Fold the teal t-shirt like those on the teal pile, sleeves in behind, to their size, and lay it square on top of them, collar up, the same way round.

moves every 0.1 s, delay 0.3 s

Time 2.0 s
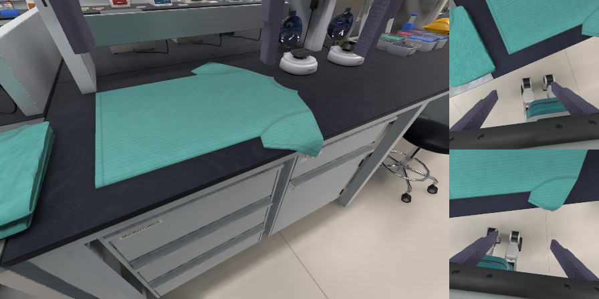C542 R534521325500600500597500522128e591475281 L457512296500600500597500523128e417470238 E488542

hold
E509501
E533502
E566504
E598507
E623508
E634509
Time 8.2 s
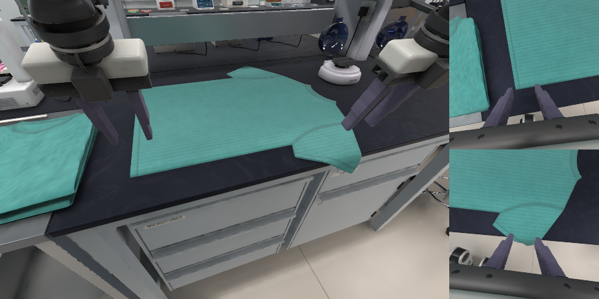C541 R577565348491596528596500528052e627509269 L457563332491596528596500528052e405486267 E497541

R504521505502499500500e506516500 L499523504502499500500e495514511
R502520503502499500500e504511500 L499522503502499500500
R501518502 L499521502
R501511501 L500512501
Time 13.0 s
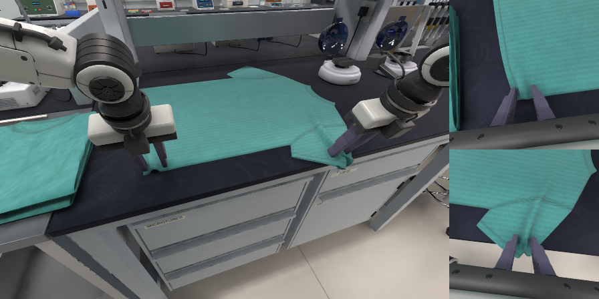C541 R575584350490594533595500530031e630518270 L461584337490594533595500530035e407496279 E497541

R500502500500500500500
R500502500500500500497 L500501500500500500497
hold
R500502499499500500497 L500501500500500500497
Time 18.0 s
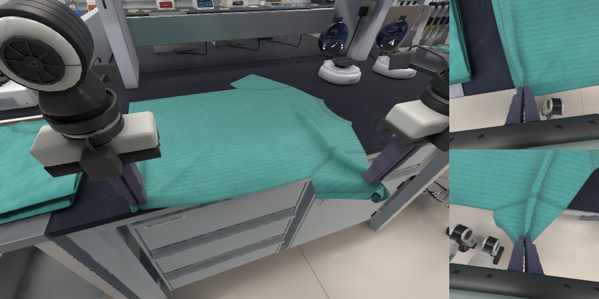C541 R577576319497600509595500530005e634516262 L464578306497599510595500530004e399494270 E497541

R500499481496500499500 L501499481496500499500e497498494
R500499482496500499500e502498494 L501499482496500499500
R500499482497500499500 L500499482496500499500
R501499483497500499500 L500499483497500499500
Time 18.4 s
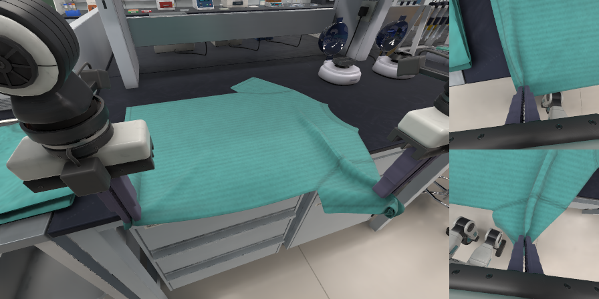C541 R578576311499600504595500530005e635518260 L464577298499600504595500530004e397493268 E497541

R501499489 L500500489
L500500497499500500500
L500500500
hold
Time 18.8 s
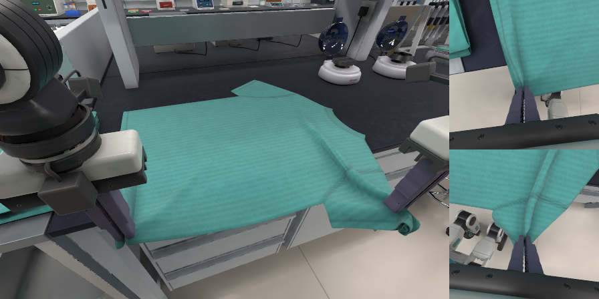C541 R578575304500600500595500530005e636518257 L464577291500600500595500530004e395494266 E497541

hold
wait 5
R498489505499500499500 L499495503499500499500
R497477510 L499490506497500499500
R496473513498500499500 L498489508496500499500
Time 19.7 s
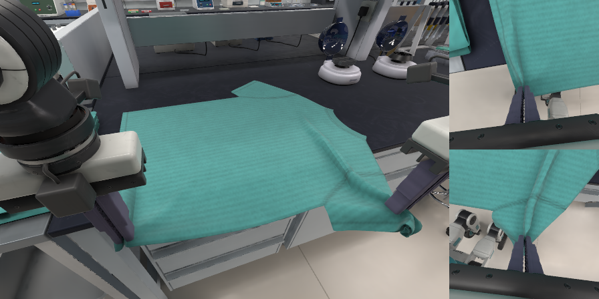C541 R578575304500600500595500530005e636518257 L464577291500600500595500530004e395494266 E497541

R496475515 L498490508496500499500
R495478517498500500500 L497491508495500499500
R495479518 L497492509495500499500
R495482519499500499500 L497493510496500499500
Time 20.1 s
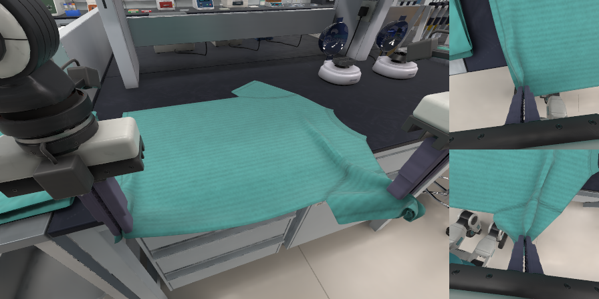C541 R577566309501600498595500530005e631511263 L464573294502600495595500530004e395495266 E497541

R494484520499500499500e484483514 L497494510496500499500
R493486521498499499500e482484515 L497495511495500499500
R493487524e481487516 L497495512495500498500
R493488527499500500500e479489519 L496496512495500498500
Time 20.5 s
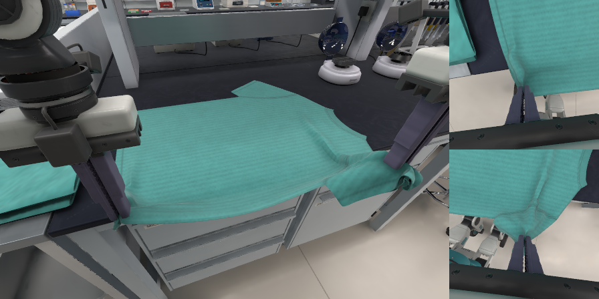C541 R574557317502600495595500530005e624504269 L462569298504599488595500530004e395496269 E497541

R492488529498501500500e477490521 L496496512495500499500
R491490530498500499500e474491522 L496497514495500499500
R491493530 L496498514495500499500
R491494530500500499500 L496498513495500498500
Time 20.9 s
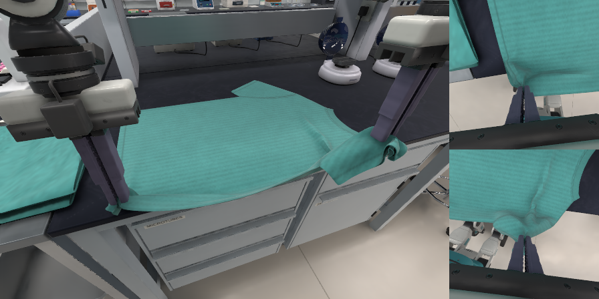C541 R571551328502600492595501530005e615498278 L461567303506598480595500530004e396498272 E497541

R492496530 L496499513495500498500
R492501529 L496500513494500499500
R492505528 L496502513494500499500
R493509528 L497504513495500498500
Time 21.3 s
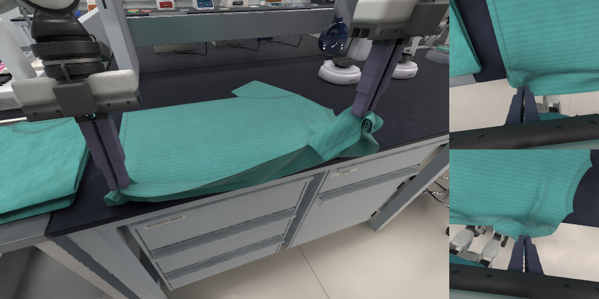C541 R567548341503599489595500530005e603497287 L459566309509596472595500530004e399501276 E497541

R492513528502500500500e478506515 L496506513495500498500e509506511
R492516528e479508514 L496507513495500499500
R493517526502500500500e480510514 L497507512495500499500
R493517524502500501500 L497508512495500499500
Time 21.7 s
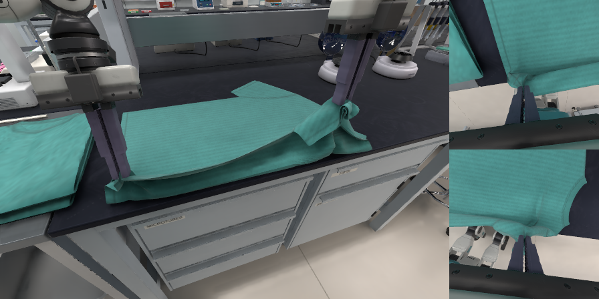C541 R562552355503599490595500530005e592500295 L457568315512592463595500530004e402504281 E497541

R494517522503500501500 L496508511495500499500
R495517520 L497508509496500499500
R495517518502500500500 L498507509497500499500
R495517517502500500500 L498507508497500499500
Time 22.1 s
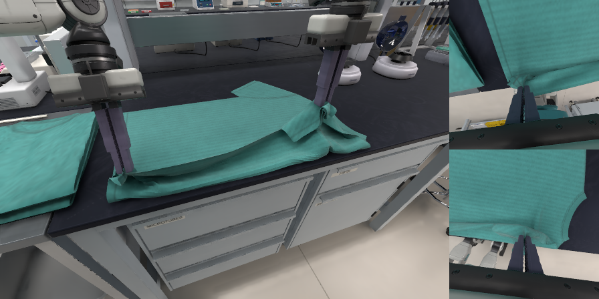C541 R560558364502600492595500530005e584505301 L455571320513589456595500530004e407508286 E497541

R496518516503500500500 L498508508497500499500
R495519514503500501500 L498509508498500499500
R496519513503500501500 L498509507498500499500
R497520511503500501500 L498508506498500500500
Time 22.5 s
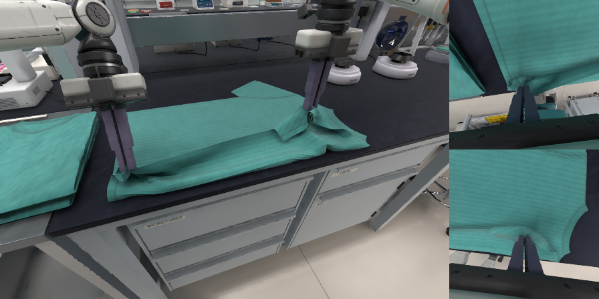C541 R557567373502600495595500530005e578511305 L454574324515586451595500530004e410512290 E497541

R497519510503500501500 L498508505
R499512506 L499505503499501500500
hold
hold
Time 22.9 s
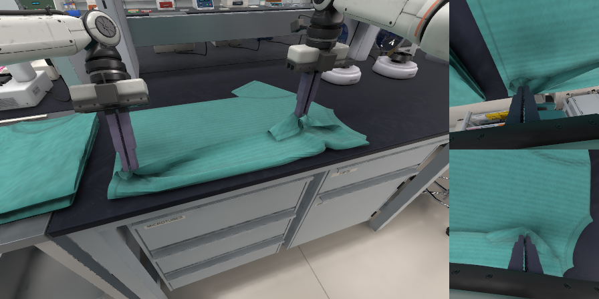C541 R556575377500600499595500530005e577515307 L453578327516584449595500530004e412516293 E497541

hold
hold
hold
R503482488497500499500 L502493494502500500500
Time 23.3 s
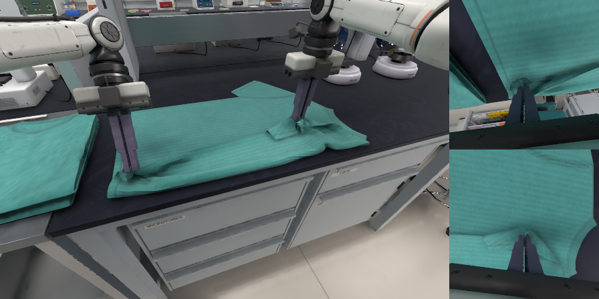C541 R555577378500600500595500530005e577516307 L453578327516584448596500529004e413516293 E497541

R507465477495500498500e505479492 L504486487503500501500
R509460472494500498500e505476490 L504483483504500501500
R509466472493500498500 L504485484504500501500
R508473473493500498500 L504489485503500501500e490486488
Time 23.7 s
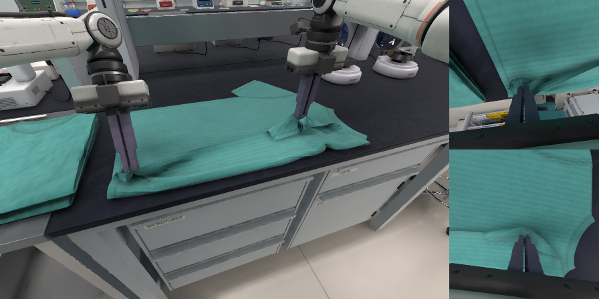C541 R557569374501600497595500530005e579511305 L454575324515585450596500529004e410513291 E497541

R508479472494500499500 L505492486503500501500e492488489
R510486469495500499500 L505494485503500501500e491491489
R511491467495500499500 L505496484503500501500e490492489
R511493465495500499500 L505497483504500501500e490492488
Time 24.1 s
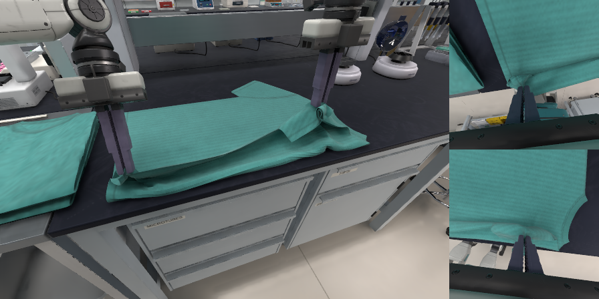C541 R561556362504599488595500530005e584504301 L456570318513588455596500529004e405507285 E497541

R511494464495500499500 L504498484504500501500e490493488
R511495466495500499500 L504498485503500501500e492494490
R510495470496500499500 L504498487503500500500
R508497477496500499500 L503499490502500500500
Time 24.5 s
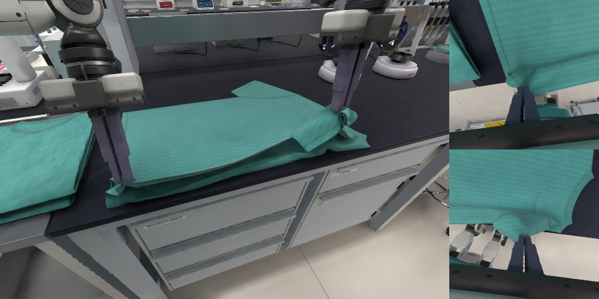C541 R566553346506598482595500530005e596499293 L458569311512591461596500530004e401503280 E497541

R504499485496500499500 L502500494
R501502497496500499500 L500501499
R498505507496500499500 L499502503498500500500
R495508515496500499500 L497504508496500499500
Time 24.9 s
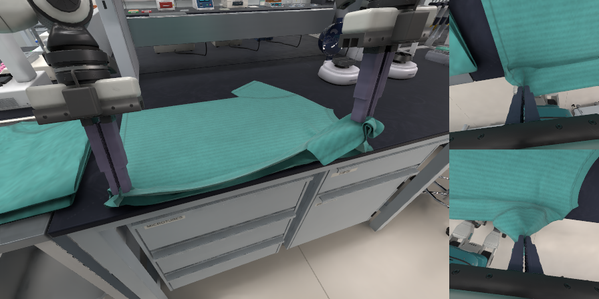C541 R569552336507597476595500530005e603499289 L460569306512593464595500530004e399502278 E497541

R494512521496500498500 L497506511494500498500
R493515525497500498500 L496507512493500498500
R492516526498500499500 L496507513493500498500
R493517525499499499500 L497507513494500498500
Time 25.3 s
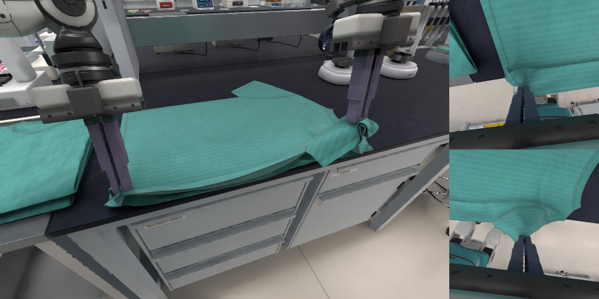C541 R568555342509595470596500530005e594502295 L459570309513590459595500530004e400505280 E497541

R493517523e469513515 L497507512495500499500
R494516521 L497507510495500499500
R495515519502500500500 L497507509496500499500
R495517517503500501500 L497507509497500499500
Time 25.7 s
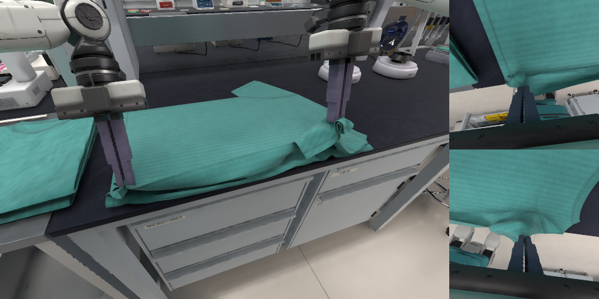C541 R564562352510594467595500530005e580509304 L457573314516585450595500530004e404510286 E497541

R495517517504500501500 L497507509497500499500
R495518516505500501500 L498508508497500499500
R495519516505500501500 L498508508497500499500
R496519515506500502500 L498507508497500500500
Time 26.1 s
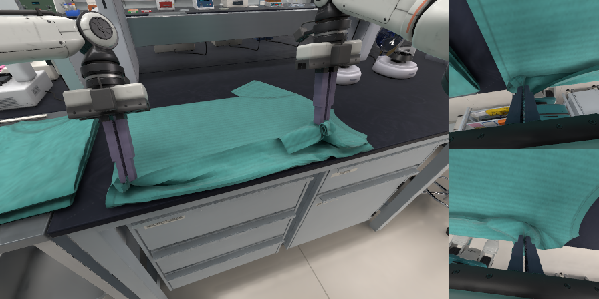C541 R561570361509595471595500530005e572515307 L456576319518581445595500530004e408514290 E497541

R496518514507500502500 L498507508498500500500
R498511508 L499505505
R499503503502500501500 L499502501e502498501
hold
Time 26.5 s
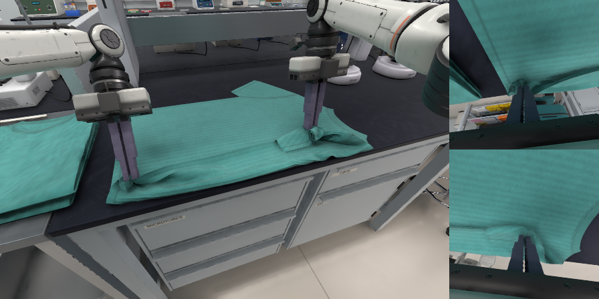C541 R560578367507597479595500530005e573518308 L455579322518579442595500530004e412518293 E497541

R500500500
hold
hold
hold
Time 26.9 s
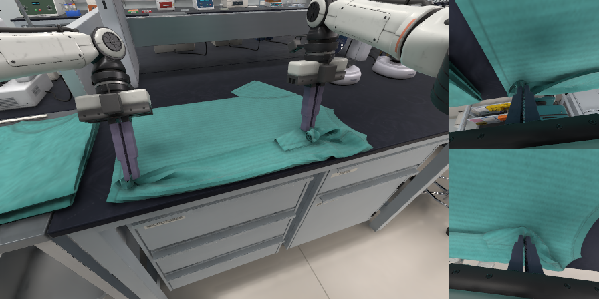C541 R559579367506598480595500530005e574518308 L454580322518579442595500530004e412518293 E497541

R500500500500500500540 L500500500499500500540
L500500500499500500540
L500500500500500500540
L500500500500500500529
hold
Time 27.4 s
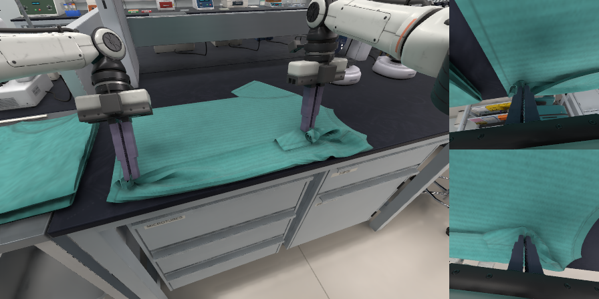C541 R559579367506598480595500530005e574518308 L454580322519579441595500530017e412518294 E497541

hold
hold
hold
hold
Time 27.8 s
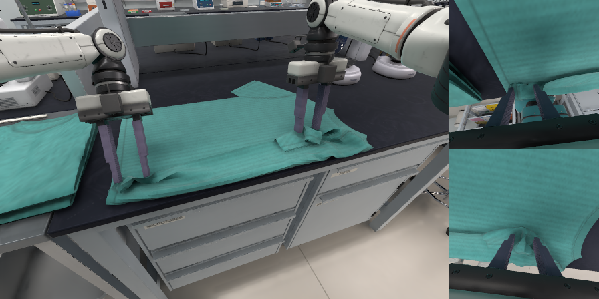C541 R559579367506598480595500530045e574518308 L454580322519579441595500530046e412518294 E497541

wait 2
R499498504 L499498504501500500500
R498496508 L497496509
R497496509501500500500 L497495511501500500500
R497495509503500500500 L497495510502500501500
R497493510504500501500e475507503 L497493509503501501500
R497493509504500501500e466512503 L497492510504500501500
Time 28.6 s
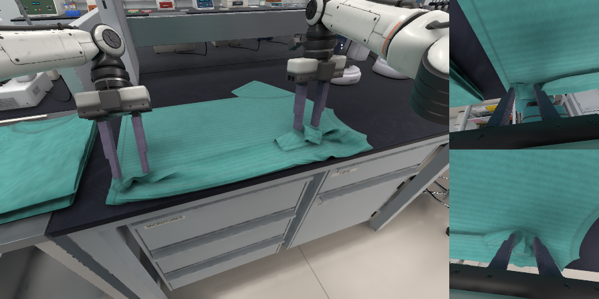C541 R559578370506598481595500530045e567521309 L454579325519579442595500530046e414518295 E497541

R497495505e477510501 L497493510504500501500
R500500500e492504500 L497492509504500501500
Re498501500 L499494506503500501500
hold
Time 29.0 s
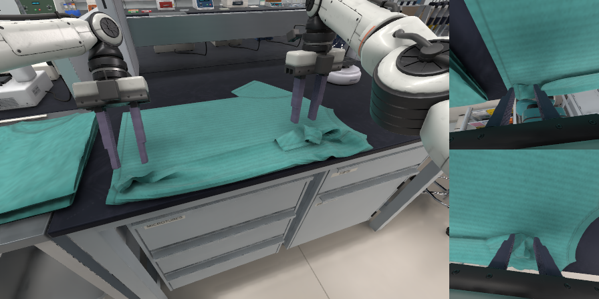C541 R557575373504599485595500530045e557524310 L452575330517583446595500530046e416516295 E497541

hold
hold
R503498502501500500500e524486499 L500499499501500501494
R503496501502500500500e546474494 L501497498503500501500
R500496493503500502500e554472490 L501496497504500501500
